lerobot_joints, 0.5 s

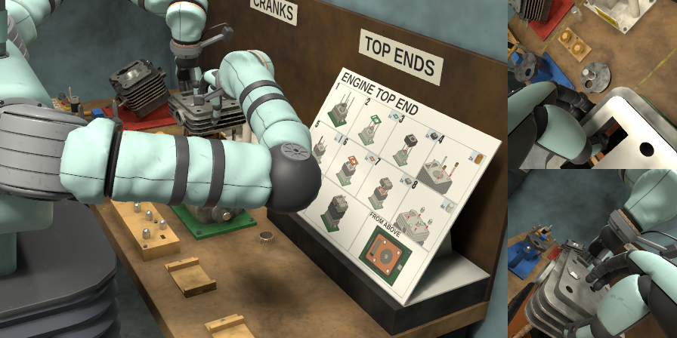R joints 79 36 -58 104 98 -45 6, 441 120 1044, 3 43 -90, 11 89 44, 53, tips 13 6 104, 20 72 106, 5 72 105. L joints 113 74 -102 115 -108 97 -60, 456 230 1008, 2 -46 -89, 1 -89 46, 9, tips 13 -30 102, 21 -52 104, 5 -52 104. Torso joints 238. Base. Camera -16 -945 1477, 42 80 -44, 89 -46 2
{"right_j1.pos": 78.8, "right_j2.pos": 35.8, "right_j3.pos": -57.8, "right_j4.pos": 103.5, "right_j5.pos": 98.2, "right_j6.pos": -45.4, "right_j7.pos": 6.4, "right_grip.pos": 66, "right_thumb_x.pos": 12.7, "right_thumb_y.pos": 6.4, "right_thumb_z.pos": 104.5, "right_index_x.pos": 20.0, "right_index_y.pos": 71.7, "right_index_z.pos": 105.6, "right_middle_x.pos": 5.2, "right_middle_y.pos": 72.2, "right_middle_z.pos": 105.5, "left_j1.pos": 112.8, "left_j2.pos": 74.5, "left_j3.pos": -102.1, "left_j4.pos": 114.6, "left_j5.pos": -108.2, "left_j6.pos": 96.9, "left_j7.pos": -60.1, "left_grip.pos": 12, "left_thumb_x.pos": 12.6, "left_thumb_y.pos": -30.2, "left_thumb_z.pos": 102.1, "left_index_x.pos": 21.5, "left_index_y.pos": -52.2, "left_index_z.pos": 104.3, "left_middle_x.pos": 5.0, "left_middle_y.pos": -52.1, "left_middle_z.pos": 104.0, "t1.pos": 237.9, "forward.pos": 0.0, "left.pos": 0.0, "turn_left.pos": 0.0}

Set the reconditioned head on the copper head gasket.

{"right_j1.pos": 78.1, "right_j2.pos": 35.4, "right_j3.pos": -58.1, "right_j4.pos": 103.4, "right_j5.pos": 97.3, "right_j6.pos": -44.8, "right_j7.pos": 6.0, "right_grip.pos": 47, "right_thumb_x.pos": 13.5, "right_thumb_y.pos": 16.8, "right_thumb_z.pos": 104.4, "right_index_x.pos": 20.1, "right_index_y.pos": 71.5, "right_index_z.pos": 105.6, "right_middle_x.pos": 5.2, "right_middle_y.pos": 72.1, "right_middle_z.pos": 105.0, "left_j1.pos": 112.0, "left_j2.pos": 75.0, "left_j3.pos": -101.5, "left_j4.pos": 114.9, "left_j5.pos": -107.7, "left_j6.pos": 95.7, "left_j7.pos": -59.8, "left_grip.pos": 0, "left_thumb_x.pos": 14.4, "left_thumb_y.pos": -49.2, "left_thumb_z.pos": 95.1, "left_index_x.pos": 16.2, "left_index_y.pos": -28.6, "left_index_z.pos": 93.1, "left_middle_x.pos": 3.8, "left_middle_y.pos": -32.2, "left_middle_z.pos": 93.0, "t1.pos": 238.2, "forward.pos": 0.1, "left.pos": -0.1, "turn_left.pos": 0.0}
